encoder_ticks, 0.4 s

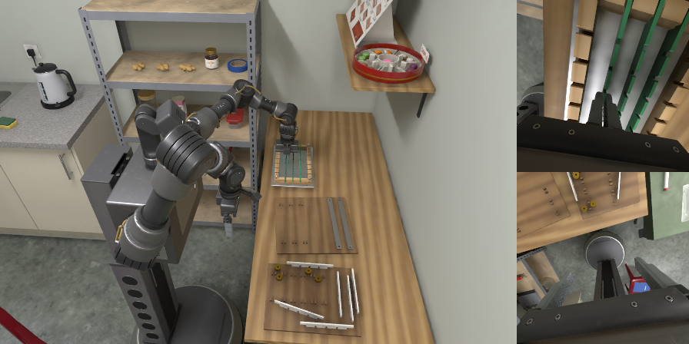R joints 154 2 -115 134 -29 32 -134, 289 -40 332, 0 0 -100, 0 -100 0, 110. L joints 95 71 -122 78 -64 6 11, 430 635 39, 0 1 -100, 100 4 0, 4. Torso joints 741. Base. Camera 482 -855 1268, -10 75 -66, 99 12 -1
3802,2069,737,3576,1722,2414,523,110,3134,2859,655,2939,1324,2121,2171,4,741,0,0,2048

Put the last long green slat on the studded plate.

3802,2068,737,3575,1722,2415,523,110,3126,2860,656,2932,1334,2128,2165,15,740,0,0,2048
